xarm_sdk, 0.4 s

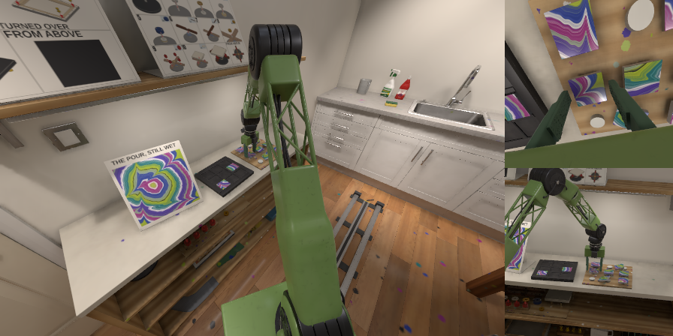R 872 -73 882, 0 0 -100, 53 -85 0, 66. Base. Camera 22 170 1482, 74 -22 -63, -29 -96 0
arm.set_servo_cartesian([871.5, -72.7, 881.9, 179.9, -0.1, 32.2])
arm.set_gripper_position(543)
base.move(0.0, 0.0, 0.0)

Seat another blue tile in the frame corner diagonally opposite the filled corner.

arm.set_servo_cartesian([871.1, -72.7, 876.7, 179.9, -0.1, 32.2])
base.move(0.2, -0.2, 0.0)
